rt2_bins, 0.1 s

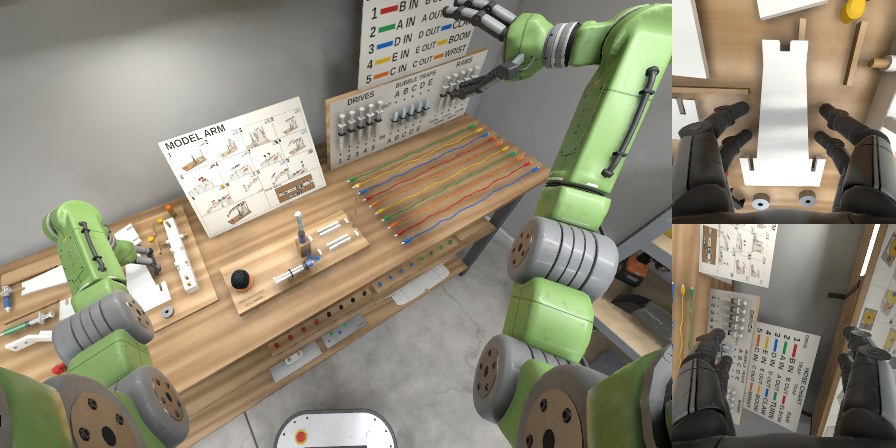R 696 -248 512, 67 66 -34, 15 33 93, 126, tips 18 -74 147, 18 74 147, -18 74 147, -18 -74 147. L 505 536 25, 4 2 -100, 50 -87 0, 78, tips 18 47 147, 18 -47 147, -18 -47 147, -18 46 147. Base. Head -2 53. Camera 107 -2 772, 60 -2 -80, -3 -100 0

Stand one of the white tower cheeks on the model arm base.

0 128 128 128 128 128 128 0 128 128 128 128 128 128 128 128 128 128 128 128 128 128 128 128 128 128 120 128 124 128 128 132 128 128 132 128 128 124 128 128 128 128 128 128
